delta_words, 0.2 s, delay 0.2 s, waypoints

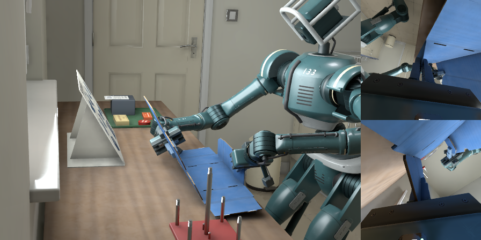R 3 508 1560, 28 15 -95, 86 -47 18, 2. L 205 500 1420, -17 59 79, -97 5 -24, 7. Base. Camera 1376, 1 25 97, 100 -4 0

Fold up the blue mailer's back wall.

R right 15 down 10 away 5 tipnear 5 ccw 1 tipleft 17 close 2 L right 3 down 19 away 1 tipnear 2 tipleft 3 close 1 B500500500
